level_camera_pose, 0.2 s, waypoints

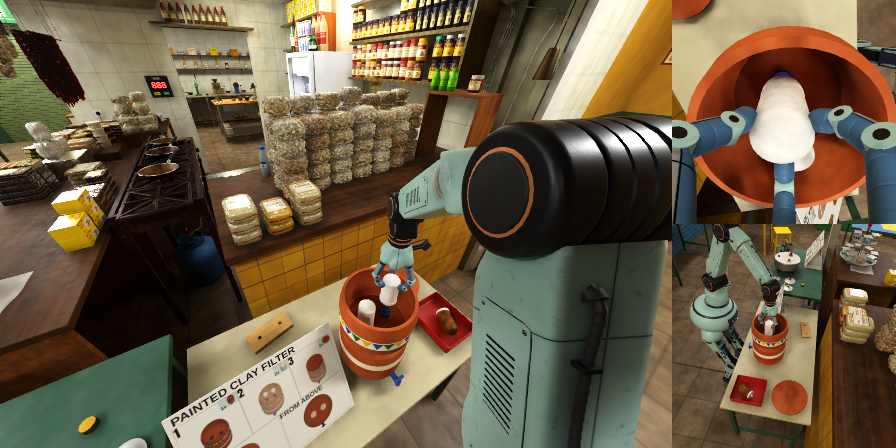R 164 520 445, 0 100 -1, -22 -1 -98, 43, tips 0 -32 146, 25 15 146, -24 14 146. Base. Camera 889, 0 58 82, 100 0 0
R541630361500600499478499402043t500500500i500500500m500500500 B500500500

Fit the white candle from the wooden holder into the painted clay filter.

R541639361500600499478499402029t500527488i469479480m531482481
